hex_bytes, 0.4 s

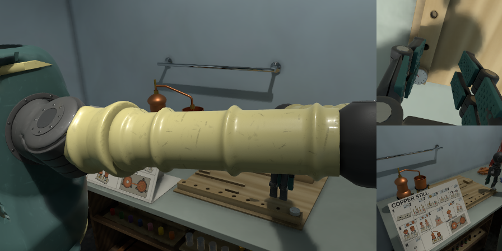R 253 539 881, 1 99 10, 55 -9 83, 46. Camera 1397, -2 34 94, 100 6 0

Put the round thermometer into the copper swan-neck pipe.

60C7268F48F37A97FF974
